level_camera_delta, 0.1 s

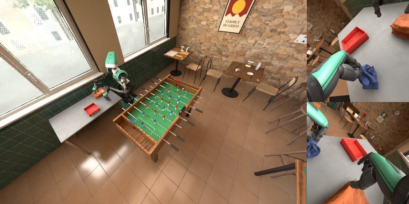R -1159 1282 1445, -3 98 -21, -14 -21 -97, 41, tips 15 8 125, 15 85 126, 6 44 75, -10 40 66, -21 39 59. L -968 1333 1356, -5 100 -4, 73 6 68, 0, tips 15 -38 124, 22 -53 126, 2 -49 125, -12 -47 122, -27 -49 110. Base. Camera 1436, -4 74 67, 100 6 0

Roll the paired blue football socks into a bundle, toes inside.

R500500500t500500500i500500500m500500500r500500500l501500500 L500502500500500500501t506460478i496528486m503510494r500500500l500500500 B500500500
